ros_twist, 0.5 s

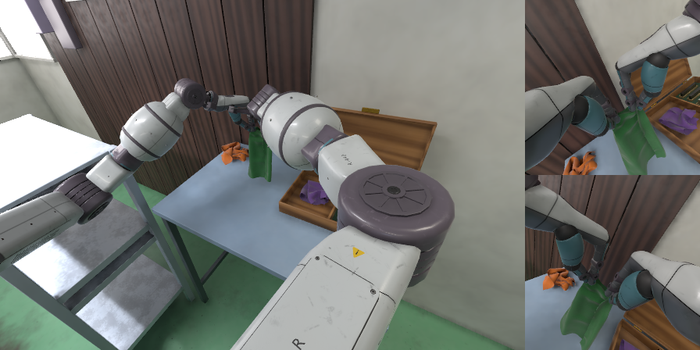R 967 126 1130, 23 24 -94, 92 25 29, 0, tips 17 54 152, 31 63 155, 6 71 152. L 967 199 1132, 24 -26 -94, -92 25 -30, 0, tips 17 -55 151, 31 -59 154, 6 -73 152. Base. Camera 289 -304 1554, 65 45 -61, 52 -85 -8

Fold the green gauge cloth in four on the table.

right_twist: {linear: {x: 0.000, y: 0.000, z: 0.000}, angular: {x: 0.00, y: 0.00, z: 0.00}}
right_gripper: {position: 0.000}
right_thumb: {thumb_x: 0.000, thumb_y: 0.000, thumb_z: 0.000}
right_index: {index_x: 0.000, index_y: 0.000, index_z: 0.000}
right_middle: {middle_x: 0.000, middle_y: 0.000, middle_z: 0.000}
left_twist: {linear: {x: 0.000, y: 0.000, z: 0.001}, angular: {x: 0.00, y: 0.00, z: 0.00}}
left_gripper: {position: 0.000}
left_thumb: {thumb_x: 0.000, thumb_y: 0.000, thumb_z: 0.000}
left_index: {index_x: 0.000, index_y: 0.000, index_z: 0.000}
left_middle: {middle_x: 0.000, middle_y: 0.000, middle_z: 0.000}
cmd_vel: {linear: {x: 0.000, y: 0.000}, angular: {z: 0.000}}
